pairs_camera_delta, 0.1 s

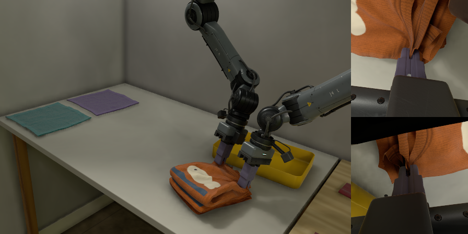R 146 141 1073, -34 92 21, -77 -15 -61, 4. L 204 195 973, -32 92 23, 78 12 61, 3. Base. Camera 612, 6 -91 -40

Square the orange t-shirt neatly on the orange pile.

R: position x=+0 y=+0 z=+1 rotation rx=-0.5 ry=-0.4 rz=+0.8 grip=+2 | L: position x=+1 y=+0 z=+0 rotation rx=-0.5 ry=-0.4 rz=+0.8 grip=-3 | base forward=+0 left=+0 turn_left=+0.0
